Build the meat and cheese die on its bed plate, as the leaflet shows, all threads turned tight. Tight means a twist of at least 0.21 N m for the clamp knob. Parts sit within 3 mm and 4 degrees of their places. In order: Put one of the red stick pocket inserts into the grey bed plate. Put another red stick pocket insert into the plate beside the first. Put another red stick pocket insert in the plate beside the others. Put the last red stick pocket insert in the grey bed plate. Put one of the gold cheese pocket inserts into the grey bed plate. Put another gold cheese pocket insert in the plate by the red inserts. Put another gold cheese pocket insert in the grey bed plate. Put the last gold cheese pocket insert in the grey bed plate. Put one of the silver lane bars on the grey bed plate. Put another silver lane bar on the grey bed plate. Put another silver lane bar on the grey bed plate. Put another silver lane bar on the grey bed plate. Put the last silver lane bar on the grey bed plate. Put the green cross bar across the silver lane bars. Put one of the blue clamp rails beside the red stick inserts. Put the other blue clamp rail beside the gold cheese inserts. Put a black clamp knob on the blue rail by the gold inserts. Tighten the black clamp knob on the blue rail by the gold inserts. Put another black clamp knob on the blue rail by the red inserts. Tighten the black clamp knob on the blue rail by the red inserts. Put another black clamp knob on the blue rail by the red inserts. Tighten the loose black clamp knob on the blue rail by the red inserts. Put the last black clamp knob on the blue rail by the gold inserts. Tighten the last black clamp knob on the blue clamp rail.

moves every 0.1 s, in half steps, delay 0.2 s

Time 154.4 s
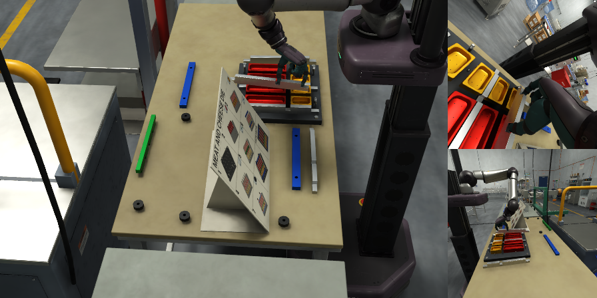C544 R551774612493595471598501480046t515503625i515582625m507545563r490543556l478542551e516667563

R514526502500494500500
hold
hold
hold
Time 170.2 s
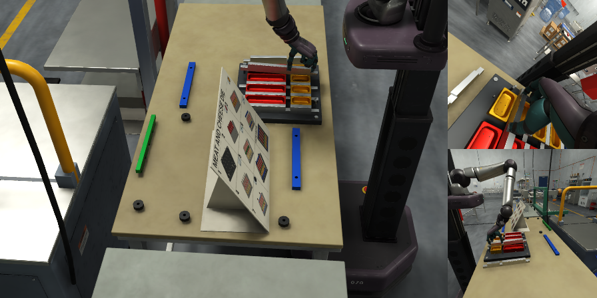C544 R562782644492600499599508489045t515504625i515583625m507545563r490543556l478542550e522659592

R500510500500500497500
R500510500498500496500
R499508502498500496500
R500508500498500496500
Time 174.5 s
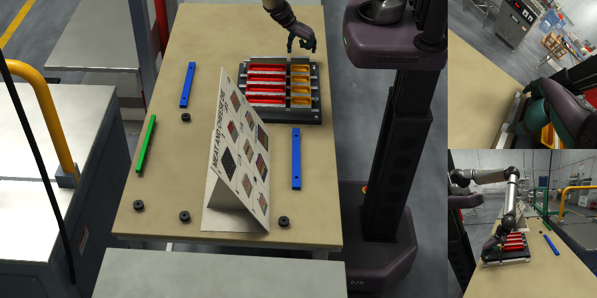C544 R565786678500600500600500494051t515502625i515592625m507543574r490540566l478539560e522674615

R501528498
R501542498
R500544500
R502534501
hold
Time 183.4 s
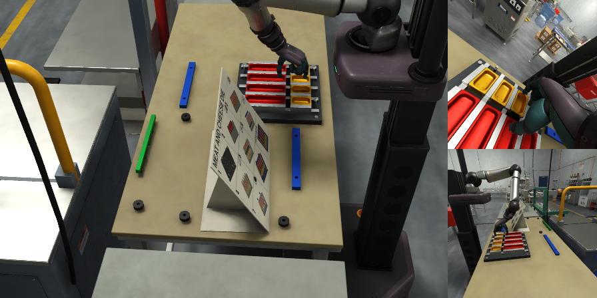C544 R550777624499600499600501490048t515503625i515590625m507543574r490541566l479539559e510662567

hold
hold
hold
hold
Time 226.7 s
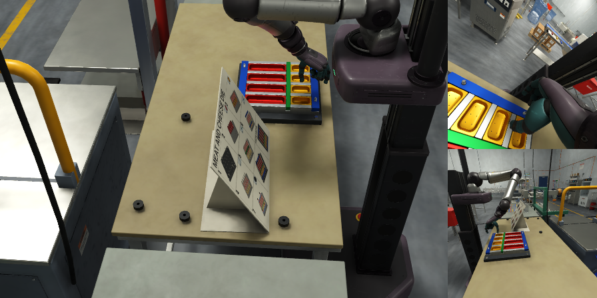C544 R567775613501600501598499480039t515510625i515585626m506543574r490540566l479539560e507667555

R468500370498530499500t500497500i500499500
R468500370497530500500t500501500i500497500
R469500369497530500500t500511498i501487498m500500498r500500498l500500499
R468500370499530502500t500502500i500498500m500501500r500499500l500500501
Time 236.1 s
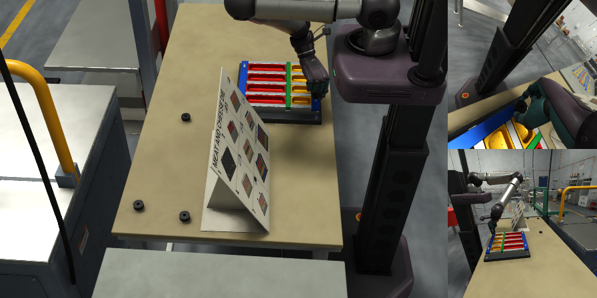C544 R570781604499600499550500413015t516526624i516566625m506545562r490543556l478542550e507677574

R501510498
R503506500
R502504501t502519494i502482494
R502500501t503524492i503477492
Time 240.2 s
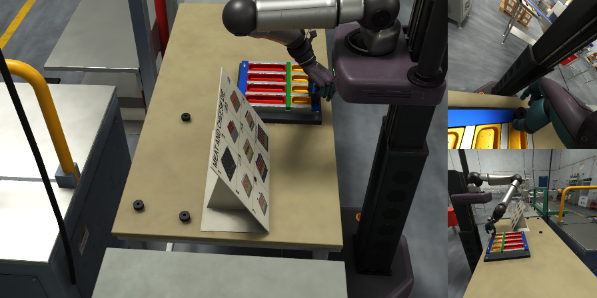C544 R574783604500600500585500448032t513511625i515572626m506544574r490540565l479539559e506679559

R514500469500480500500t499513499
R501500469498480499500t495512499
R487500472498480499500t490512499
R474500478498480499500t486508499
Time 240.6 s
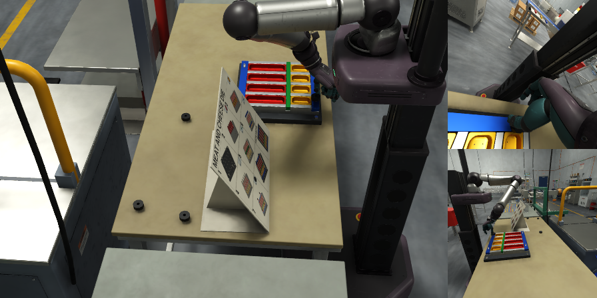C544 R578783602499600501591501458028t527515625i515572626m506544574r490540565l479539559e506680555

R467502492500480500500t487498500
R465504509500478500500t488492501
R473504524499478502500t491487502
R481502537499480502500t495484503
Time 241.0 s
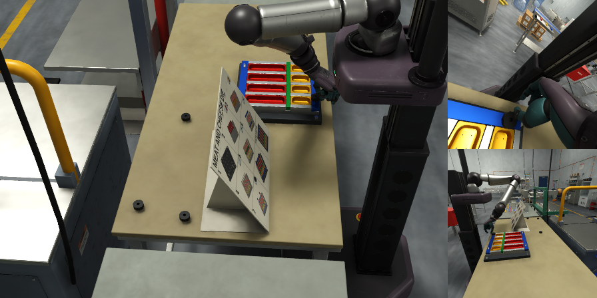C544 R576783598500600500595500468008t518535621i515572626m506544574r490540565l479539559e507679547

R496502541500480500500t501484503
R508502542502480501500t505487502
R522500533502480501500t509493502
R533500523500482500500t510499501
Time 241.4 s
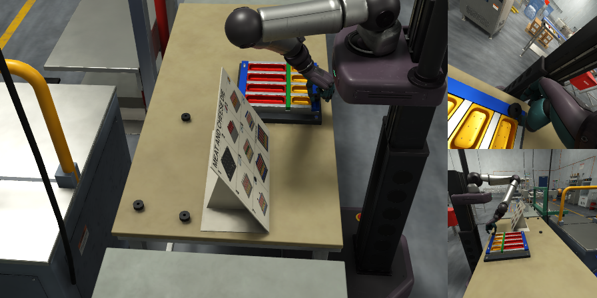C544 R572783602500600500598500480022t504521623i515572626m506544574r490540565l479539559e508679545

R535500512500482500500t510504501
R537500501501482498500t508509500
R532500488501480498500t505513500
R524500476501480498500t500515499
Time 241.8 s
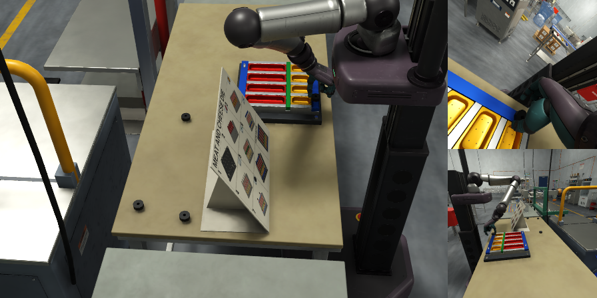C544 R575783607499600500600501491035t514508625i515572626m506544574r490540565l479539559e507680547

R514500469498480499500t495517499e507496458
R501500466498480499500t493514498e511494448
R490500469498480499500t486514498e512492444
R480500474497478500500e514492445
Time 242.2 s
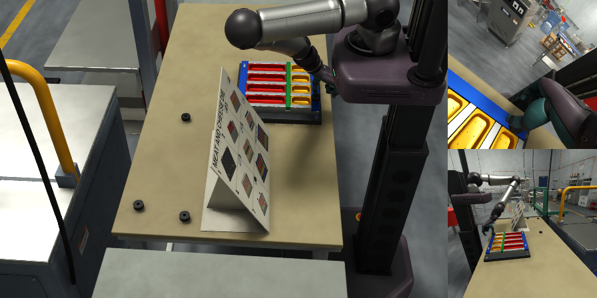C544 R578783605499600501600501502028t530515625i515572626m506544574r490540565l479539559e508680544

R474498485497478500500t475504500e513492455
R466500499497478500500t478492502e509492465
R467504516500478500500t483484503
R475504531500478500500t490479504
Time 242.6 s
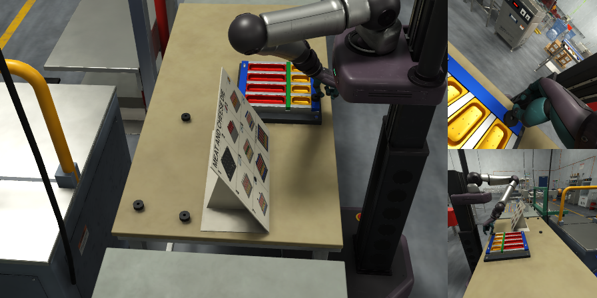C544 R577783602500600501599500512003t522540619i515572626m506544574r490540565l479539559e510679536

R488504540500478500500t498477504
R500504543499480502500t503480504
R514504539502480501500t513486504
R526502528502482501500t515496503
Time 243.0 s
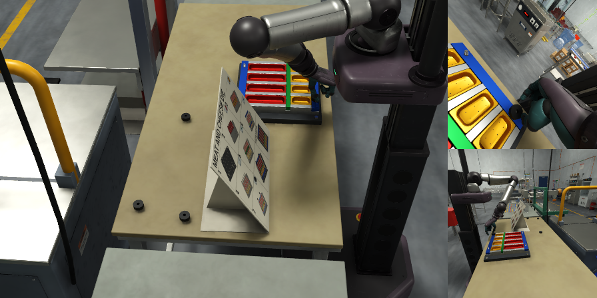C544 R573783604501600500597499525018t497525621i515572626m506544574r490540565l479539559e510679534

R533500513502482501500t518504502
R535500499500482500500t515512501
R532500488501480498500t510519501
R526500480501480498500t503523500
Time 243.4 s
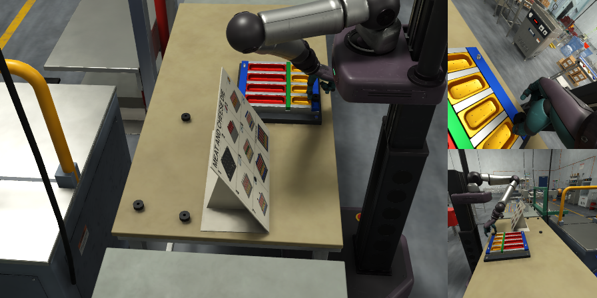C544 R574784609499600500593501536042t510501624i515572626m506544574r490540565l479539559e508679540

R517500472501480498500t498526499e508500467
R508500470500480497500t493528498
R501500463500482497500t489528498
R497500452t483527498
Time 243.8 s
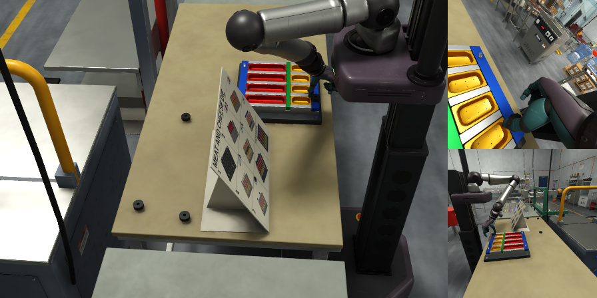C544 R576784608498600501589501546038t533505624i515572626m506544574r490540565l479539559e509678539

R488500460t478524498
R474498490t478524497e502470491
R467498519t484523495e503492497
R471498527t488513495e501500496
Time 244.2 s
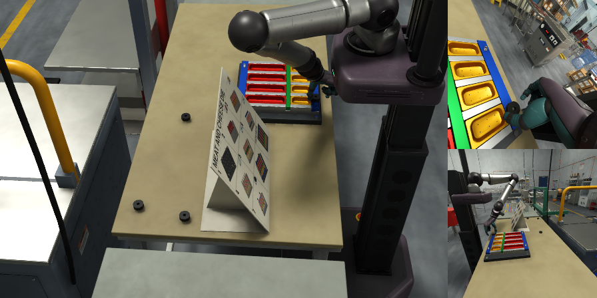C544 R574784601499600500585501552026t529517625i515572626m506544574r490540565l479539559e510674533

R486498519t494508497
Rt500504499
Rt504501500
Rt507499501
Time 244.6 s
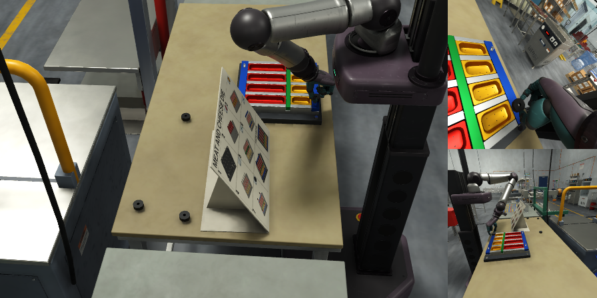C544 R569784603500600500585500553009t504534621i515572626m506544574r490540565l479539559e511673532

Rt509497502
R502496504t511496502
R502486504t512495502
R503476503t511496501
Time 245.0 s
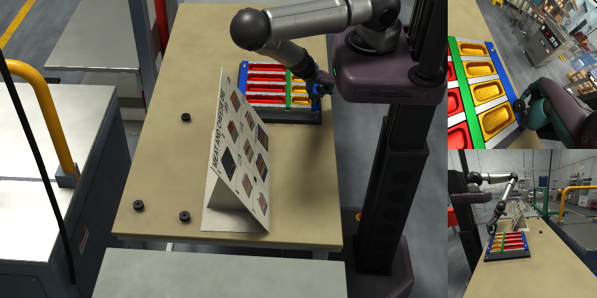C544 R569784603500600500585500553013t505530622i515572626m506544574r490540565l479539559e511673533

R505470504t509496501
R504472501t502496501
R502480501t497497501
Rt496498500r500500501
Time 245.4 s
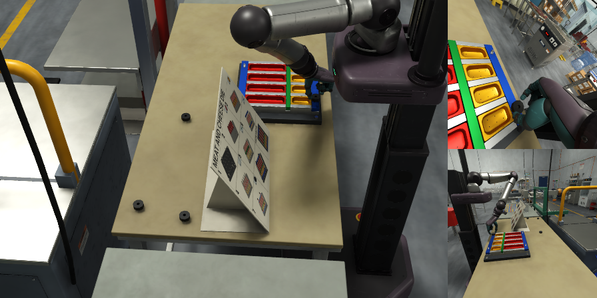C544 R569780604500600501585500553019t518524624i515572626m506544574r490540565l479539559e511670532

hold
hold
hold
hold
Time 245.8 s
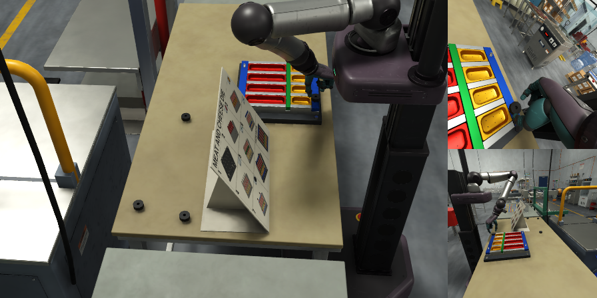C544 R569778604500600500585500553022t516521624i515572626m506544574r490540566l479539559e512668531

R504502501
R504512501498500499500
R506522500
R503530500
R504530501
hold
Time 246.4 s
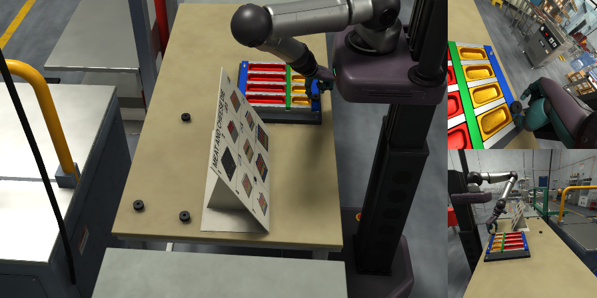C544 R569780604500600500585500553022t516521624i515572626m506544574r490540566l479539559e511669532

R502510501
hold
hold
hold
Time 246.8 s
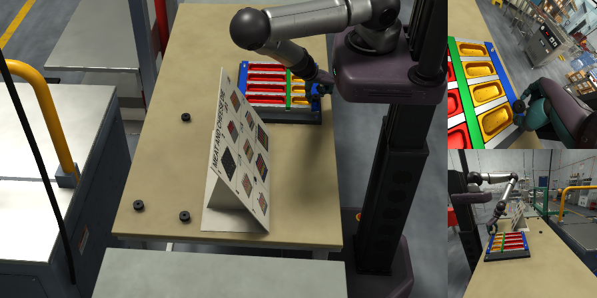C544 R569784604500600500585500552022t516521624i515572626m506544574r490540566l479539559e511673533

Rt499505500i500494500
hold
Ri500494500
Rt500499500
Rt501512497i502486496m500500499r500500499l500500499
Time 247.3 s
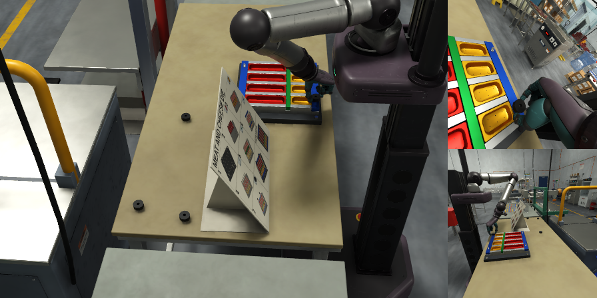C544 R569784603500600500585500553017t515524624i515569626m507544574r490540566l479539559e511673533

Rt502526491i504474490m500500497r500500497l501500497
R502500501499502502500t504536486i506465484
R502500501499518502500m500500497r500500497
R502498501500538500500m500500497r500500497l501500498
R502500501500562500500t503531488i505469486m500500497l501500498
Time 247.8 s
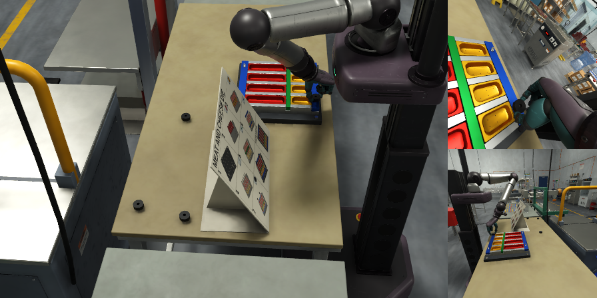C544 R569784603500600500585500552013t515527624i515565625m507544572r490540564l479539557e511673533

R502500501500582500500t504524492i503476491m500500497r500500497l500500498
R503500503500596500500t505517495i502482494m500500497r500500497l500500498
R503498503498600499500t505515496i502484495m500500497l500500498
R504498501498602499500t505518495i502482494m500500497r500501497l500501498
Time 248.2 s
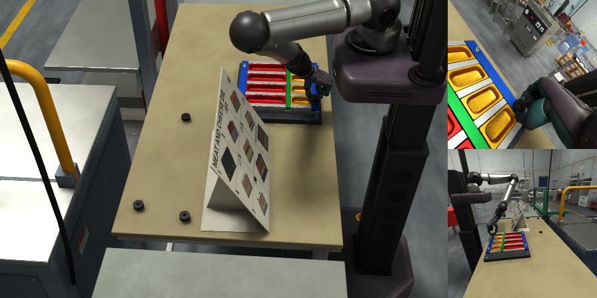C544 R569784603500600500597500524013t513527624i516565625m507544568r491540561l479539555e510676535

R503500503500602500500t505522494i502479493m500500497e486510610
R503500503500602500500t505526492i503476491m500501498l500501499
R504500501500602500500t505529490i504473489m500501498r499501499l500501499
R504498501500602500500t506533487i505470487
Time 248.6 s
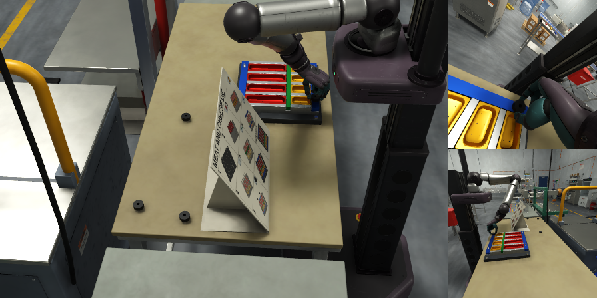C544 R569784603500600500594500466014t514526624i516565625m507544564r491541557l479540552e507678551

R504498501500602500500t507536485i505467484r499501499l500501499
R504498501500602500500t509535485r500502499
R504500501500602500500t511535485i503467484
R504500501500602500500t512535485
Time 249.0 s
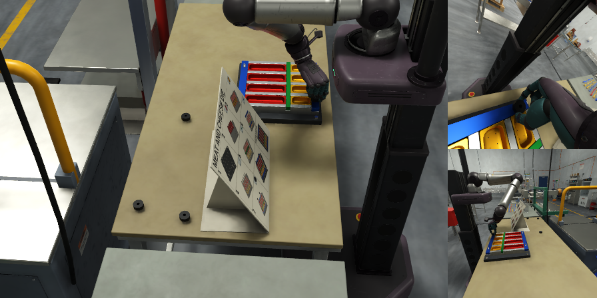C544 R569784603501600500558499419013t511527624i518564625m507545562r490542557l478541551e507677571

R504498501502602501500
R504498501502602501500e543492605
R506498500502602501500
R506498500500602500500
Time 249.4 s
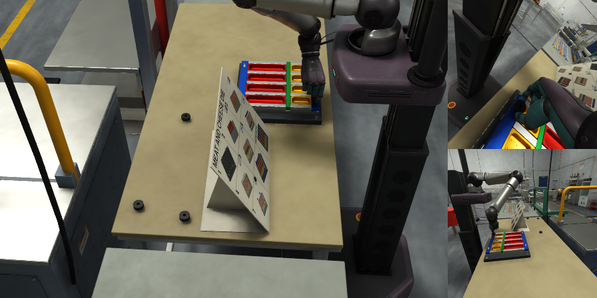C544 R569784604501600499502499400013t512527624i516565625m507545562r490543556l478542551e512676591

R506498500500602500500
R506498500501602498500
R507498498501602498500t511535485i506467485e560494577
R507498498501602498500
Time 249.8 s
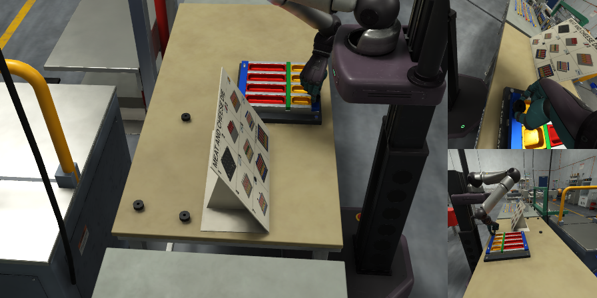C544 R569784604500600499446499416013t513527624i516565625m507545562r490543556l478542551e520674607

R507498498501604498500
R507498495501604498500
R507498495501598498500t505534486
R508498494501574498500
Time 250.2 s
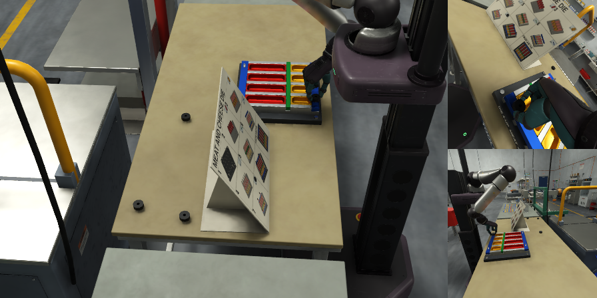C544 R569784604500600499408500461013t518527624i515565625m507545562r490543556l478542551e530672620

R505498494501544498500
R505498494501520498500
hold
hold
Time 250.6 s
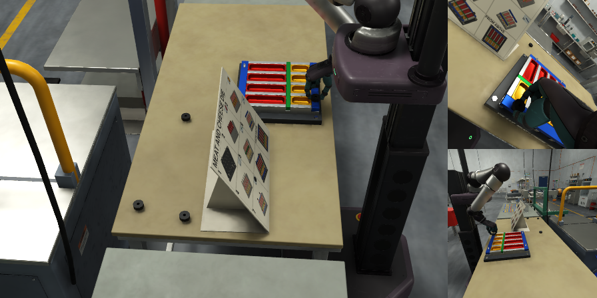C544 R569784604500600500400500507013t518527624i515566625m507545562r490543556l478542551e539672628

hold
Rt502518494i503482494
Rt499500500i500499500
Rt500498500i500502500
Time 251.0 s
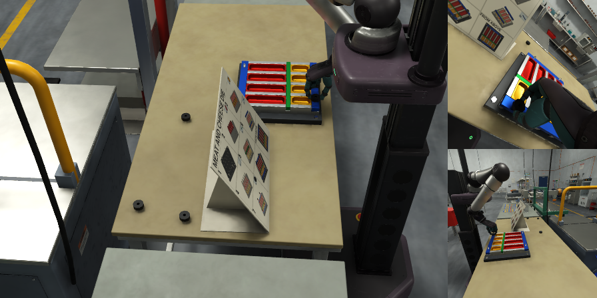C544 R569784604500600500401500510013t518527624i515566625m507545562r490543556l478542551e539672629

Rt501496500i500503500
Rt500493500i500506500m500499503r500499502l500499501
Rt499494500i501505499m500498507r500497503l501497503
Rt498497500m500498507r500499505l501498505
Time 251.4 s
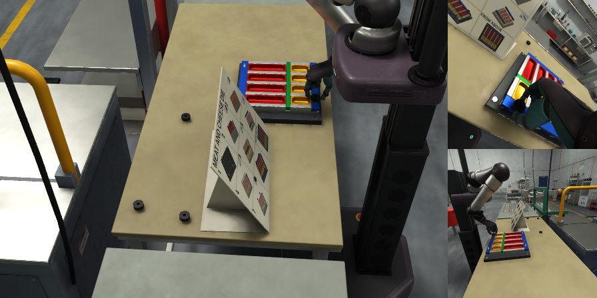C544 R569784604500600500401500510018t518525624i514570626m507545562r490543556l478542551e539672629

R501500498i501500500m500499507r500499503
R501500498500484500500i500499500m499501505r500500502l500500502
R501500498500456500500t499501500r500500503l500501503
R501500498500430500500m500501502r500501504
